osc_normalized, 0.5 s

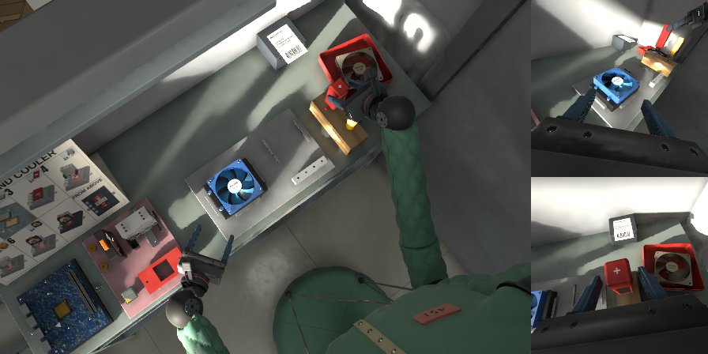R 658 -266 1014, 73 11 -67, 16 -99 0, 64. L 498 220 946, 63 -68 -38, -74 -67 0, 80. Base. Camera 330 166 2135, 19 -12 -97, -50 -87 0

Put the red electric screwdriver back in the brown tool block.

[-0.271, -0.050, 0.102, 0.008, -0.004, -0.002, -0.21, 0.002, -0.002, -0.001, 0.000, 0.000, 0.000, -0.46, 0.000, 0.000, 0.000]
